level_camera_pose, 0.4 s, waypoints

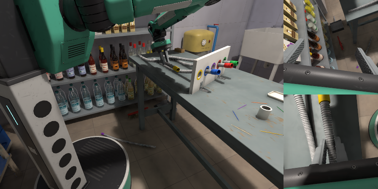R 133 272 854, 27 89 -37, -90 10 -42, 18. L -462 -73 1251, 66 68 32, 3 40 -91, 110. Camera 1148, -2 50 87, 100 3 0
R533568463527589463410510458018 L385482563566568532503540409110

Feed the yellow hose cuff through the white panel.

R542562445525589461410506456000
